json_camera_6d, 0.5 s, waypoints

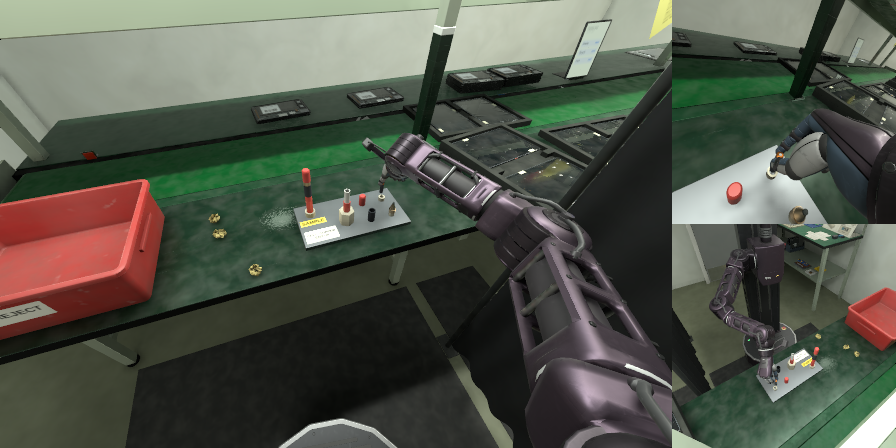R 128 -119 715, -31 46 83, 59 -59 55, 0, tips 12 29 104, 13 47 106, 5 37 55, -8 34 50, -18 34 45. Camera 1273, -1 -69 -72
{"arm": {"position": [0.128, -0.119, 0.715], "rotation": [-0.742, -0.664, 0.089, 0.592, -0.588, 0.551], "gripper": 0.000, "thumb": [0.012, 0.029, 0.104], "index": [0.013, 0.047, 0.106], "middle": [0.005, 0.037, 0.055], "ring": [-0.008, 0.034, 0.050], "little": [-0.018, 0.034, 0.045]}}

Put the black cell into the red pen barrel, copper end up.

{"arm": {"position": [0.078, -0.137, 0.622], "rotation": [-0.745, -0.661, -0.096, 0.485, -0.634, 0.602], "gripper": 0.000, "thumb": [0.013, 0.038, 0.102], "index": [0.015, 0.038, 0.103], "middle": [0.005, 0.037, 0.055], "ring": [-0.008, 0.036, 0.048], "little": [-0.018, 0.034, 0.045]}}
